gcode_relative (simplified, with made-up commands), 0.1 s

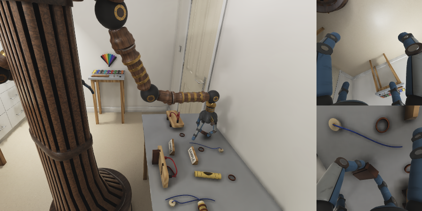R 599 -564 62, 0 0 -100, 19 98 0, 43, tips 0 -30 179, 138 0 165, 0 33 179, -135 0 167. L 239 424 164, 23 26 -94, -87 48 -8, 195, tips 0 110 179, 110 0 179, 0 -110 179, -110 0 179. Base. Camera -421 -852 757, 73 51 -45, 60 -80 6

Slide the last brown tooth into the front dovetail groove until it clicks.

T1 G91 G1 X0.2 Y0.3 Z10.0 A0.0 B0.0 C0.0 S27.8
